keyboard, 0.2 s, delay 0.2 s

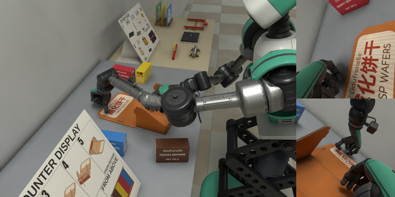R 39 659 921, -37 93 6, -91 -38 18, 27, tips 16 27 123, 21 69 125, 4 69 126, -13 69 122, -27 71 109. L -199 683 951, -11 99 -13, 36 -8 -93, 29, tips 16 -16 107, 16 -77 107, 6 -44 74, -10 -41 66, -21 -39 60. Base. Camera 683, 0 55 83, 100 1 0

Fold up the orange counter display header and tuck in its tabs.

R> z25 L> d4 s2
